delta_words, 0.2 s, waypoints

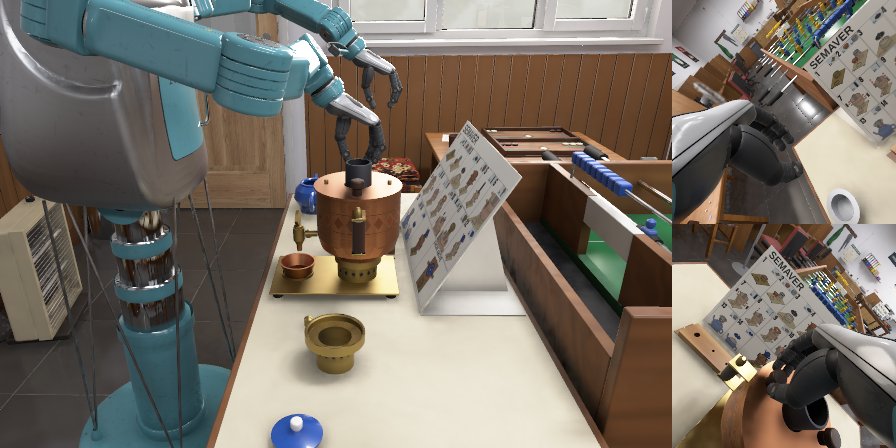R 41 293 997, -1 100 1, 100 1 9, 17, tips 15 30 124, 24 62 125, 6 63 125. L 115 245 1347, 8 100 0, -100 8 5, 28, tips 16 -25 124, 24 -68 125, 6 -68 126. Base. Camera 529, 0 40 92, 100 1 0

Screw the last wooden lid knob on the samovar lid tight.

R right 0 cw 29 close 15t501507498i499496499m500496499 L right 0 close 1t500500501i500501500m500500500 B500500500
